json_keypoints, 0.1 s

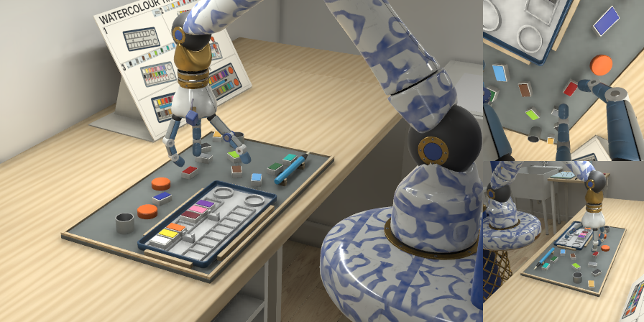R 552 -78 56, -1 0 -100, 100 -4 -1, 100, tips 0 -112 126, 29 17 147, -25 14 147. Base. Camera -178 1164 716, 41 -81 -42, -89 -45 0
{"arm": {"points": [553.2, -77.3, 176.2, 492.1, -75.1, 56.7, 612.4, -80.5, 55.7], "thumb": [0.0, -111.7, 126.1], "index": [29.5, 17.1, 146.7], "middle": [-24.9, 14.5, 146.9]}, "base": [0.0, 0.0, 0.000]}

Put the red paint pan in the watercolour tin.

{"arm": {"points": [554.8, -77.7, 162.0, 493.8, -75.6, 42.5, 613.8, -80.8, 41.6], "thumb": [0.0, -112.0, 126.0], "index": [29.1, 16.9, 146.6], "middle": [-24.8, 14.6, 146.9]}, "base": [0.3, 0.1, 0.000]}
